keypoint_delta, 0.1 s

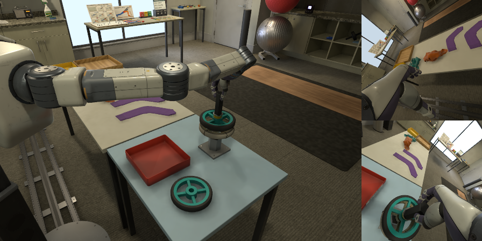R 172 459 928, 0 100 0, -44 0 90, 26, tips 16 26 124, 25 65 125, 6 70 125, -10 43 56, -22 42 51. L -869 369 1179, 0 100 0, -40 0 -92, 96, tips 15 12 123, 21 -106 124, 4 -106 125, -13 -107 122, -28 -104 102. Base. Camera 765, 0 54 84, 100 0 0

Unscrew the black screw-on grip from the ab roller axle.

R503502501504500492495500509t498494500i499507500m500507500r500500501l500500501 L502500500 B500500500
